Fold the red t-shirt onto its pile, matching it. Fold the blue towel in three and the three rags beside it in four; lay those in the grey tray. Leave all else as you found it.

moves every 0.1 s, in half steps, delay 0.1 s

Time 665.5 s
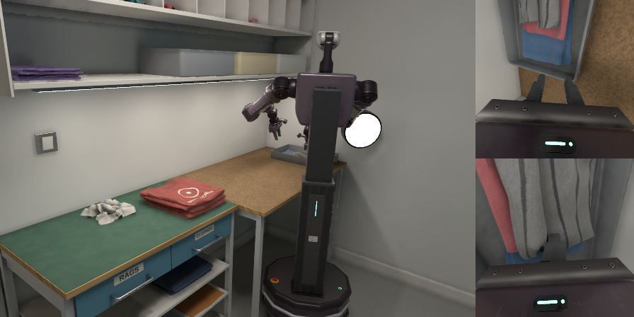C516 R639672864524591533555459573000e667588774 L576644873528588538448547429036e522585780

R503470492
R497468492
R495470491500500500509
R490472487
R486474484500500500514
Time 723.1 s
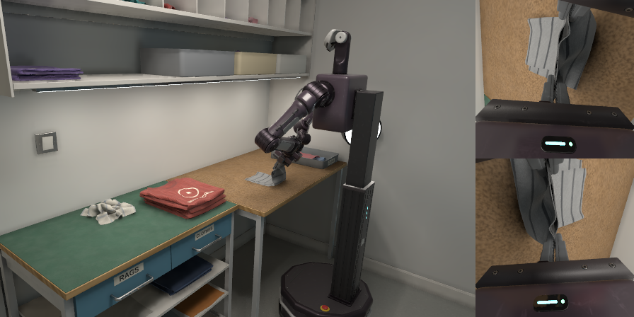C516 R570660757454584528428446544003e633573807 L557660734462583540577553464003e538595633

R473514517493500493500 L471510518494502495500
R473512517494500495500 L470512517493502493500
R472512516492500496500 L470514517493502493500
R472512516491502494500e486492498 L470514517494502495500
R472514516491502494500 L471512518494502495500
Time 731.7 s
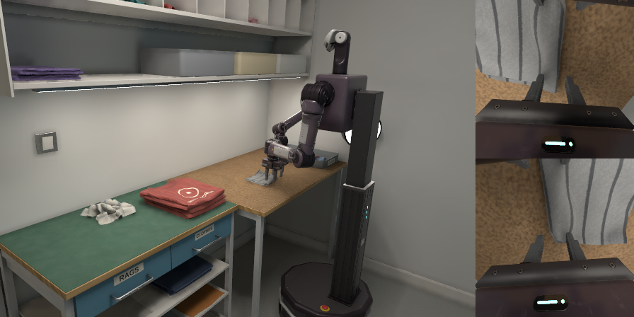C516 R565679760495600503412495547040e621576799 L552679734495600503588506453039e582618652

R500514500500500500503 L500514500
R502508499500500500503 L499508498
R504508499500500500503
L502500499
hold
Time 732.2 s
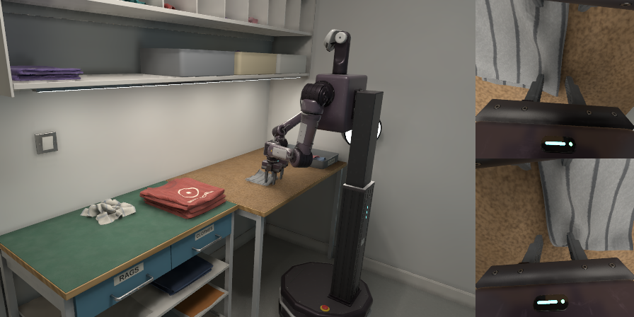C516 R565682760495600503411494546043e620577798 L552682735495600503589506454039e579618651

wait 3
R502502499 L502502499
R502506499 L502508499
R502506499 L502512499
R502504499 L499510498
L500510497
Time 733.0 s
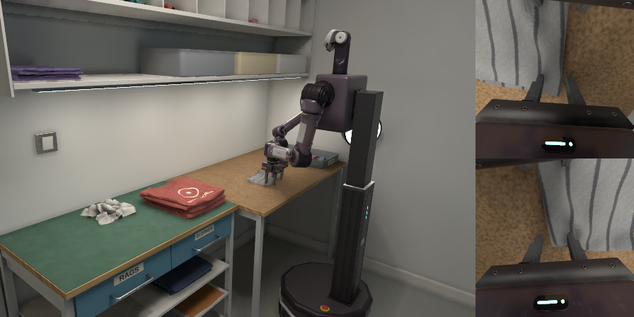C516 R565682760495600503411494546043e620578798 L552683735495600503589506454039e578617651

R502504499
R500506500
hold
R500506500500500500494 L500510497499500498495
R498506501 L499510498
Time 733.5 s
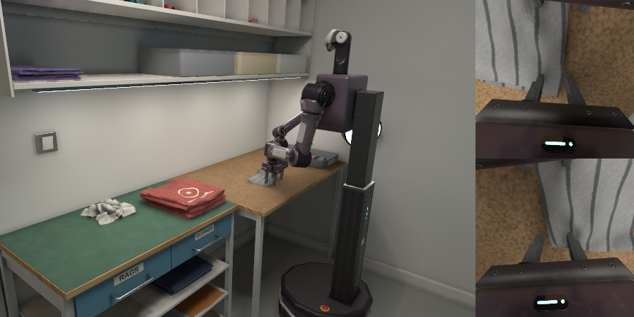C516 R565683760495600503411494546043e620578798 L552683735494600503589507454038e577617651

R496504501500500500492 L496510501498500501492
R494504502 L494508502
R497506502498500501492 L494508502501498502500
R495504504500500503491 L493508500
R498506501501500502493 L493508500501500502492
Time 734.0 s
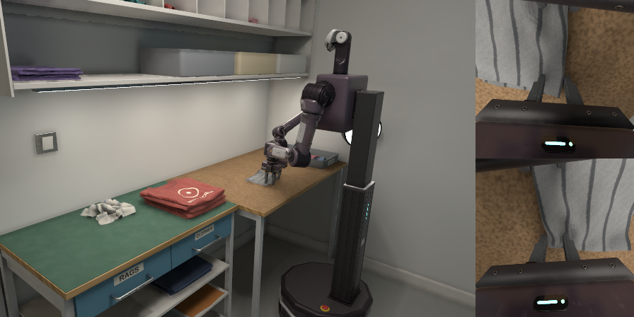C516 R563683761493600504412492546027e620578798 L551683736493600504589508454031e577617651

R498506501 L494506499501500502492
R497506502500500500493 L496508498498500501492
R495506504 L496508498
R494506505500500500494 L496510498499500498492
R494506505 L494510499
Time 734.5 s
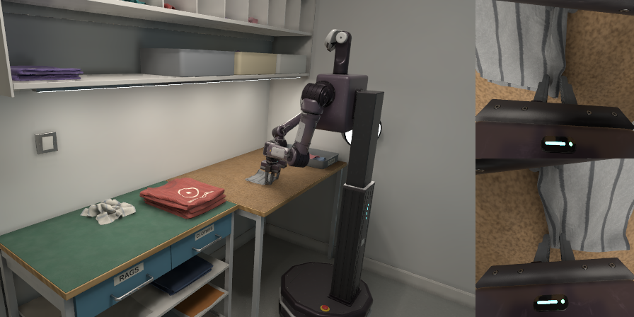C516 R562683761492600504412491546014e620578798 L549683736492600505589509454015e575617651

R493506507500500500494 L496508498497500500494
R493506507 L494508499
R493506507500500500497 L493510500499500498497
R493506507
R495506506501500502497 L496508498498500501500
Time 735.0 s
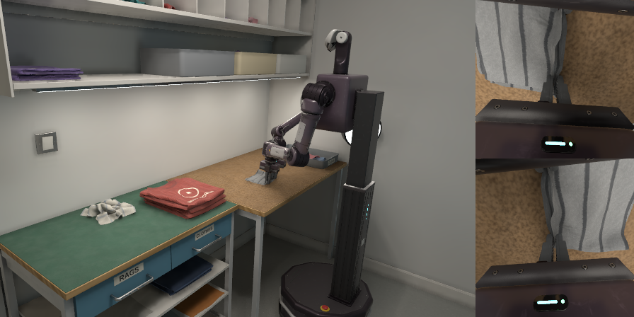C516 R561683762493600503411492546005e619578797 L548683737493600505588509454006e575617652

hold
R499506506 L498508497498500501497
hold
L499510496499500498500
hold
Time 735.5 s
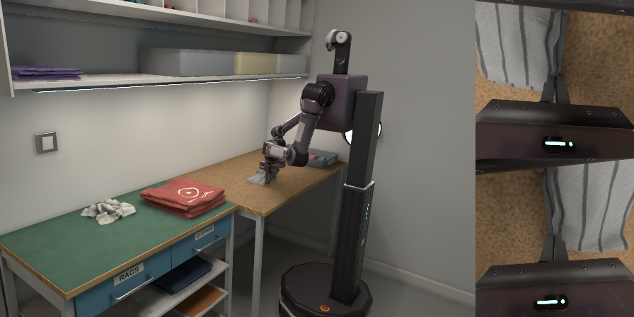C516 R560683762492600503411491545003e619578797 L548683737492600505588509454004e574617652

hold
R499496506503500500500 L500500497500498503500
R498486504505500504500 L500490497501498504500
R498472501506500508500 L500474497502498506500
R502458499507498510500 L500458497503498510500
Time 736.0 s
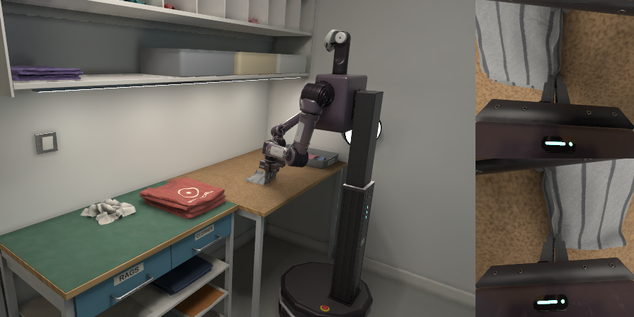C516 R559681763490599505411489545003e619577798 L547681738490599505589511455003e574617651

R497452502508500514500 L494452499506498515500
R486450505509502516500 L485452506508500519500
R480452507510502517500 L478454511508502519500
R480454510510500520500 L478454511508502519500
R478456511510500520500 L475456510510502520500
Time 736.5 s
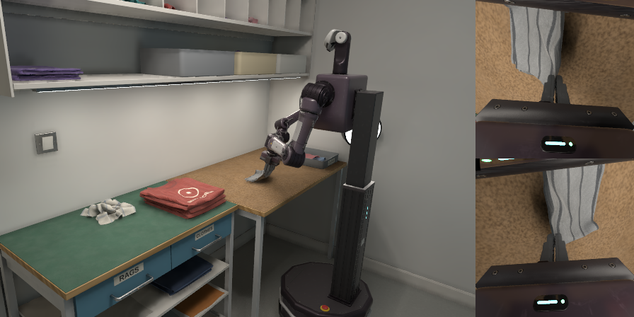C516 R556668764476596513415473544002e623572802 L544668739475596512586527456003e570616647

R475458510511502519500e501482509 L474458512510502520500
R474462509511504519500e499482508 L472460513511504519500
R474464512510504520500 L472464513511504519500
R474464512510502520500 L471464514508502519500
R472462513511502519500 L471464514508502519500
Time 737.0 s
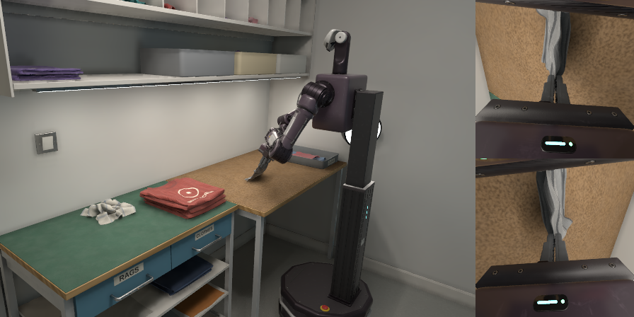C516 R549657768459588523422453542002e625568805 L536658743458588522578547458003e554609643

R472462513511504519500 L469464515511506519500
R471464511511506519500 L466464515511508519500
R470464509510508517500 L462462515510508517500
R467462509510510517500 L461462514511508515500
R468462511512510516500 L462462515511510515500
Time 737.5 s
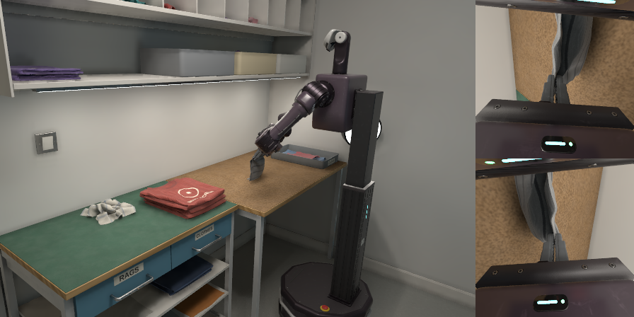C516 R541647771447577534434437540002e625566806 L526648748446577533566563459003e538597643

R470462509512510516500 L460464517510512517500
R470462509510510517500 L459462515510510517500
R468464511510510517500e477492489 L459462515511510515500
R469468508509512513500e474506482 L459468515509514513500
R468472503509516509500e471526474 L456472514507516510500
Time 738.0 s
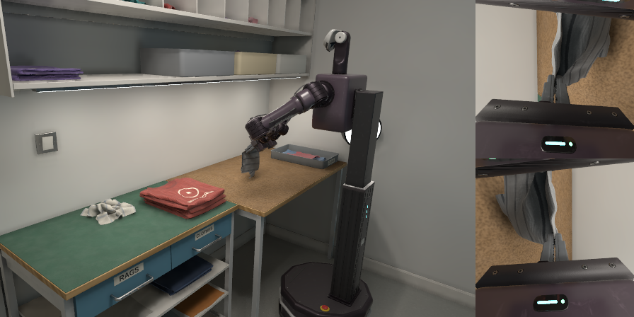C516 R531637775440565547449424539002e620566804 L515638752440565546552576460003e525582643

R467474502507516507500 L455474513507516507500
R465474503507516507500 L455476513507516507500
R467476502507516507500 L455476513507516507500
R470476502507516507500 L456476514507516507500
R468474503507516510500 L456476514506516508500e491476494
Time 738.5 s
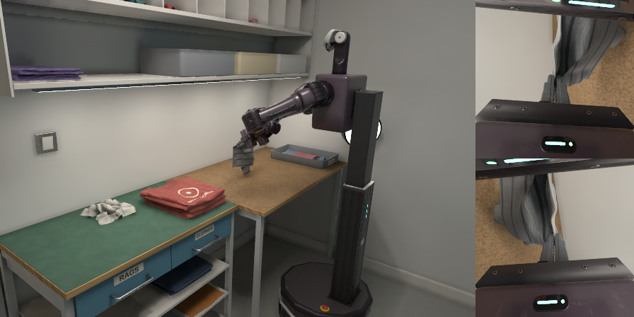C516 R521631776444557560460418541002e613574795 L501631757444558559540582458003e521573639

R468476503506516508500 L456476514506516508500
R467480502506516505500 L455480516505516504500
R466484500505518504500 L455486516504518502500
R464486501502518503500 L455486516502518503500
R467488502501516502500 L456486514501516502500
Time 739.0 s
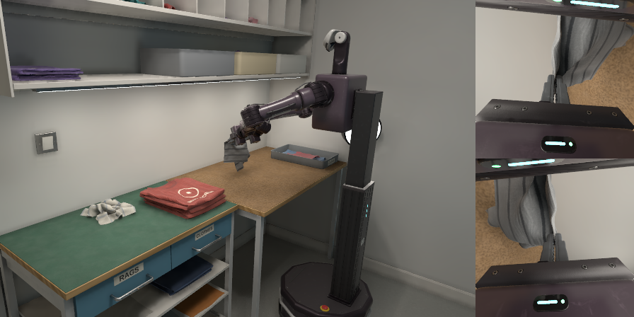C516 R511626776453551571471414542002e605578784 L488626761452552570529585457003e519567637

R471486501502514503500 L463488514503514500500
R477488502502512503500 L469490512503512500500
R484490502501510502500 L479490508501510502500
R491494501 L487492507501506502500
R500496500501502502500 L495496504501502502500
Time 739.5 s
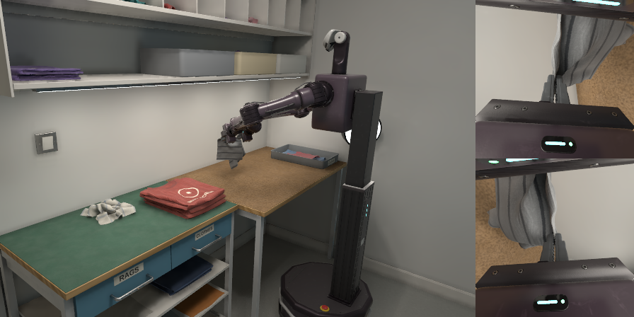C516 R503624777461550577477413544002e597576775 L479624764460551576524586455003e518565638

hold
R504498499
hold
hold
hold
hold
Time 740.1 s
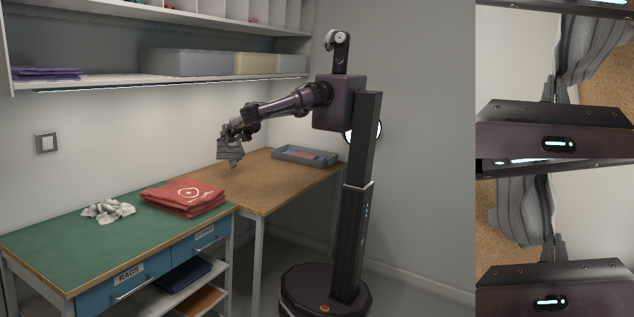C516 R503623777461549578477413544002e596576774 L478624765460550577523586455003e518565639

hold
hold
R502498503500496500500 L504498499500496500500
R499498506500490500500 L503498498500492500500
R494498509500484500500 L505498496498486501500
R493498510498480501500 L506498495498480501500
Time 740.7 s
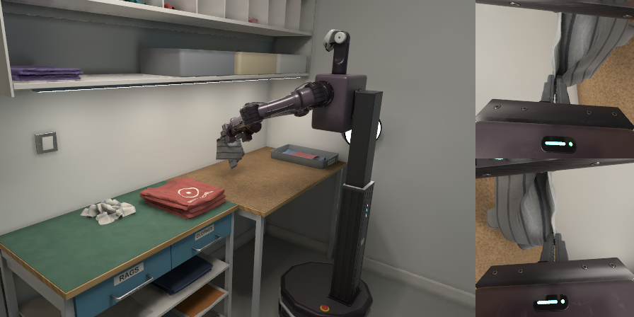C516 R502623778457549576475413542002e597575776 L478624764457551575525586456003e518566639

R492498513500478500500 L506498495501476502500e499504516
R489498513500474500500 L506496495501474502500e498504518
R489498513500472500500 L505496494500472500500e501512519
R489498513499474498500 L506500491500472500500
R491498511499474498500 L507498493501474502500
